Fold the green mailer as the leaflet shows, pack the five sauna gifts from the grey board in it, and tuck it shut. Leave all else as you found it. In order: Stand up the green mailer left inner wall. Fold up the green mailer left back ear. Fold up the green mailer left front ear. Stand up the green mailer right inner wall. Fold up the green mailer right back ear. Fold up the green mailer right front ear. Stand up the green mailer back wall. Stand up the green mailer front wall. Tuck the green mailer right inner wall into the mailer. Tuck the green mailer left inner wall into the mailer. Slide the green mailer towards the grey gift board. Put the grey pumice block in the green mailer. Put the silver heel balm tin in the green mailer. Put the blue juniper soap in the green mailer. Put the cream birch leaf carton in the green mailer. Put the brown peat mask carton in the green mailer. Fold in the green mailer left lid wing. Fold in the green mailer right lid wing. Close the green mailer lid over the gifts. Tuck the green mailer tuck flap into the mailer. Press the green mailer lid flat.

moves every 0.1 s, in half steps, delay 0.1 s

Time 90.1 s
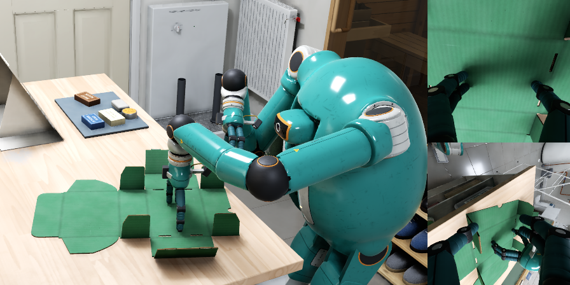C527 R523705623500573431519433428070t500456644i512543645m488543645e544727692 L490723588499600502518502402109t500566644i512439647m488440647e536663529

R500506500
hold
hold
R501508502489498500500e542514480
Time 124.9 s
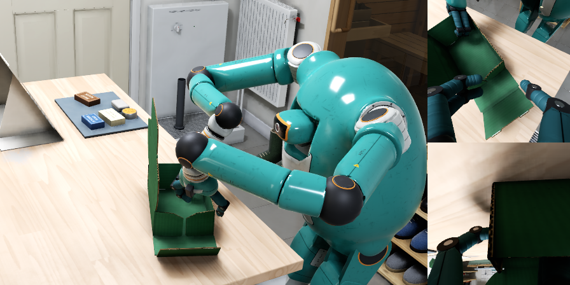C527 R488723625448585495514502401013t500489627i512520631m488518631e501678700 L505696558513585551585516450059t500545645i512468633m488469632e566655500

L483498540484526508500t500488487i500506499m500506499
L484498542484526508500t500490491i500505500m500505500
L484498542485526510500t500492496i500503500
L482500543485526510500t500494499
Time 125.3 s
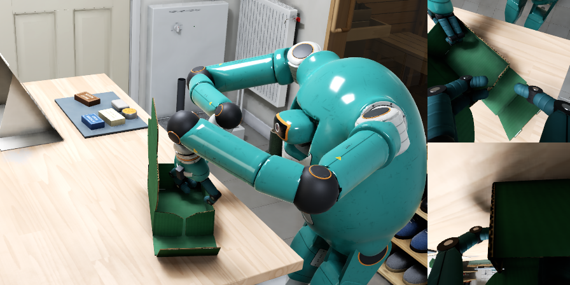C527 R488723625448585495514502401013t500489627i512520631m488518631e501678700 L502696566517592536572514432037t500531630i512476630m488477631e555654507

L484500542484528508500t500495500i500502500m500501500
L482498543484528508500t500496500i500501500
L481500546485526510500t500495499i500502499m500502499
L478504551485526510500t500497500i500501500m500500499
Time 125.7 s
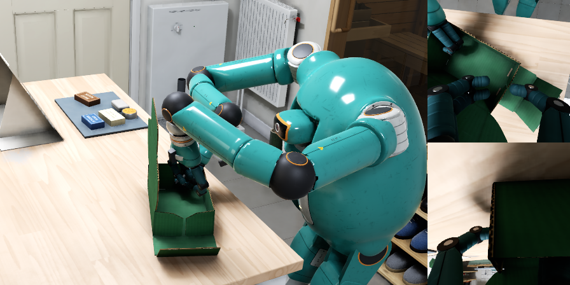C527 R488723625448585495514502401013t500489627i512520631m488518631e501678700 L498696575516596521555509417029t500525629i512479631m488479631e545652516

L476508560484526508500t500498499i500502499m500502499e454484564
L469510571484526508500t500500501i500499500m500499500
L464514580486524509500
Ri500491497m500483489 L463518584488522509500i500499501
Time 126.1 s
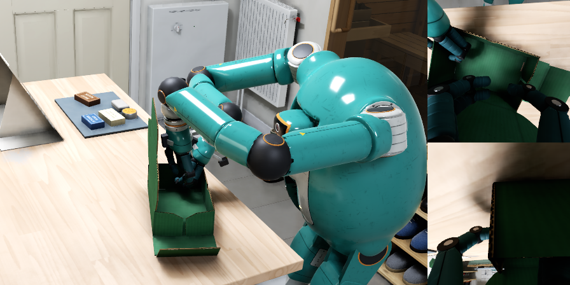C527 R488723625448585495514502401013t500489627i512520631m488518631e501678700 L492697588513599506537501407025t500522629i512480630m488480630e534650530

L463518584488522509500
L463516582488520509500
L467516572489518506500
L474512557491514505500
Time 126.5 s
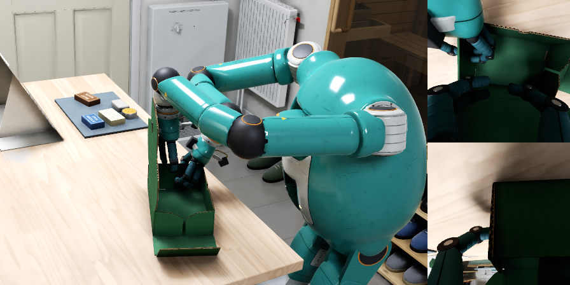C527 R488723625448585495514502401012t500489627i512520631m488517630e501678700 L484701604508600496523495403026t500522630i512479631m488479630e526649552

L486506531495508504500
Rt500510495i500493498m500484490
Rt500507497i500496499m500487492 L500500500
hold
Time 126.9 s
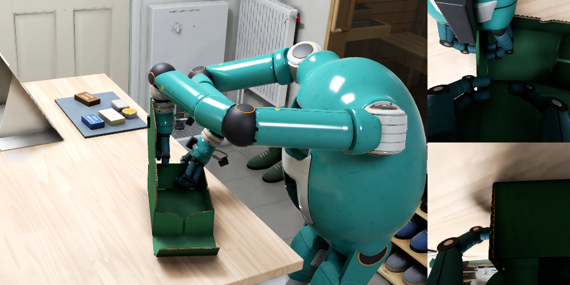C527 R488723625448585495514502401012t500489627i512519631m488517630e501678700 L479703613505599490515490402026t500522630i512479631m488479630e524649562

L500504500
R500504500 L499516498500504500500
R500508500 L501526497500506500500
R500510500t500508496i500495498m500486492 L501526497
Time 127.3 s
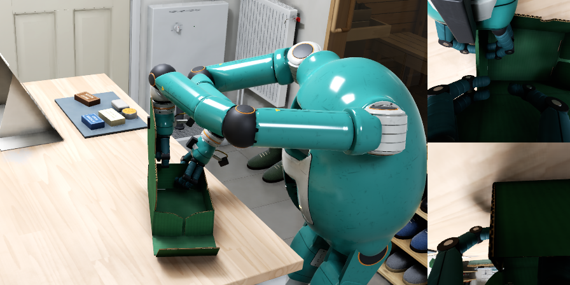C527 R488723625448585495514502401012t500489627i512519631m488517630e501678700 L479703613505599490515490402026t500522630i512479631m488479630e524650562

R500512500t500510495i500494498m500485491 L499520498
R500516500t500511494i500493497 L499516498
R500516500m500484491 L499514498
R502514499m500486492 Lm500499501
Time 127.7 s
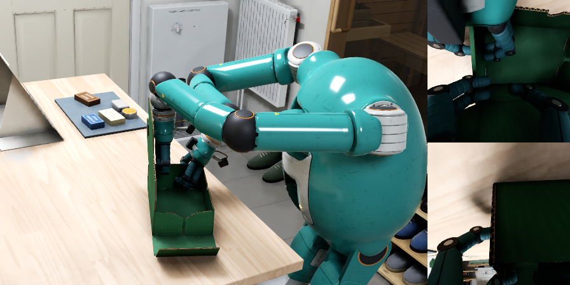C527 R488723625447585494514502401009t500490626i512517630m488515629e502678700 L479708613504599490512490401026t500522630i512479631m488480630e524652561

Ri500497499 L499512498
Ri500498500 Lm500498503e498496501
Li500498501
hold
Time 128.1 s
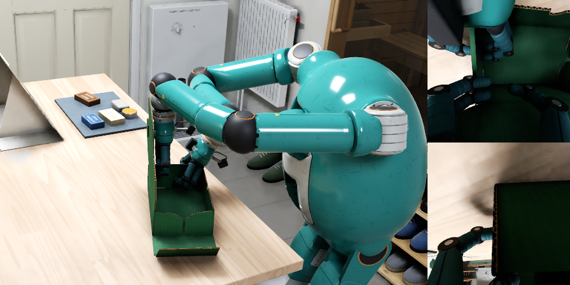C527 R488724625447585495514502401006t500491625i512514629m488513628e502679701 L479709613504600492512491401025t500522630i512481630m488481629e524652561

Lm500496503
R503510497 Li500497502m500496504
hold
Li500496502m500495504
R503512497
Lm500495504
hold
Lm500495504
hold
Li500497502m500494504
hold
R503514497t500508496m500489494
Rt500507497i500501500m500490495 L499516498i500497501
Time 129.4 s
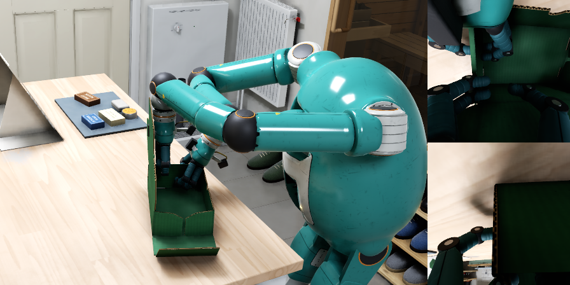C527 R488724625447585495514502401005t500491625i512514629m488513628e502679701 L479709613504600492512491401026t500522630i512479631m488480631e524652560

R503516497t500506498i500502501m500491496 L499520498
R503518497t500505499m500492497 L499522498
R503518497i500498497m500493497 L499526496m500494503
R501516497i500497497 L500530496
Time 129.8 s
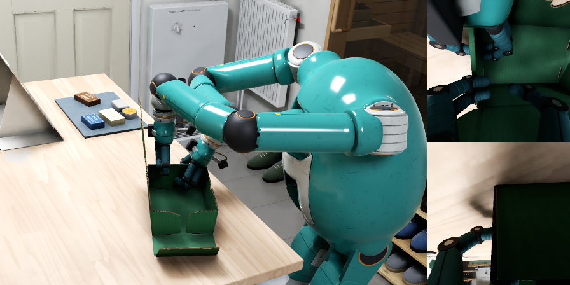C527 R488725625447585494514502401006t500491626i512515630m488513628e502679701 L479709613503600492512492401026t500522630i512479631m488480631e524652560

R501516497m500494498 L500532496m500493504
Rt500505498i500499500
Rm500495499
Ri500501500 Lm500492505
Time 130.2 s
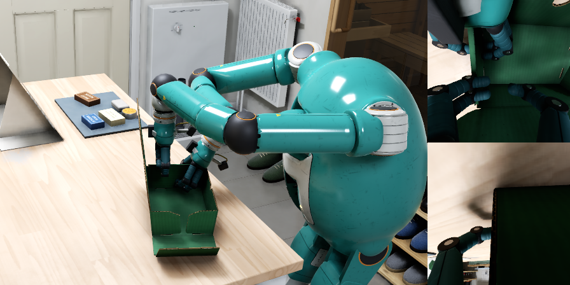C527 R488726625447585494514502401006t500490626i512514628m488512627e502680701 L479709613503600494512493401026t500523630i512479630m488480630e524652559

hold
Rt500504498m500496499
Rt500503499 L500532496i500497503
R499512498t500502499i500501501m500497500 L500534496
Rt500502500i500502501m500498500 L500536496m500492505
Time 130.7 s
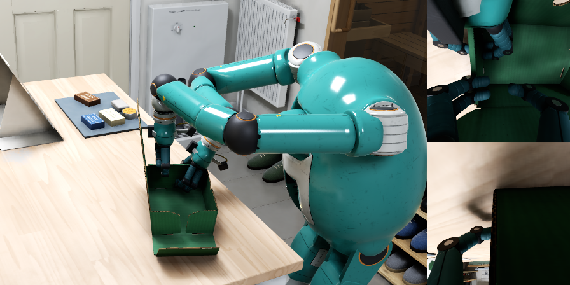C527 R488726625447585494514502401006t500490626i512515628m488512628e502680701 L479709613503600494512494401026t500523630i512479630m488480630e524652559

Lm500491506
R499510498m500499501 L500538496
L500540494
R496502500t500502500 L496502500500500500500i500497504
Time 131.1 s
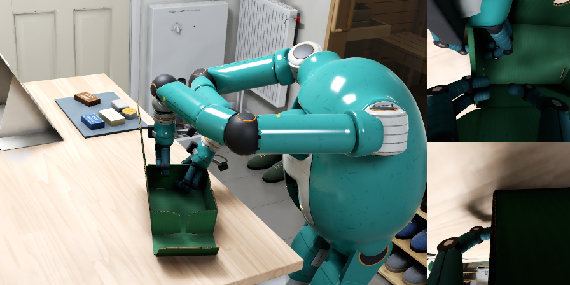C527 R488727625447585494514502401008t500490627i512516629m488512628e502680701 L479709613502600495512494401026t500522630i512479630m488480630e524653558

Rt500503499m500498500
Li500499502m500492505
Li500502498m500495502
Ri500499500m500497499 Lm500496501
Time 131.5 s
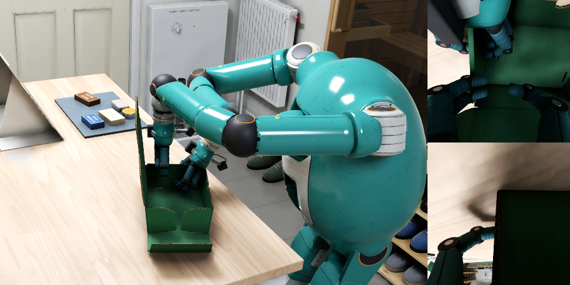C527 R488726625448585495514502401007t500490627i512516629m488513629e502680701 L479709613502600496512496401030t500523630i512476634m488475634e524653557

Lm500497500
Rt500501499m500499499 L500506500t500509500i500492499m500489499
Rt500499500i500501500m500501500 L500502500t500513505i500484508m500477507
Rt500498500i500502500m500502500 L501492502t500517511i500484512m500474511
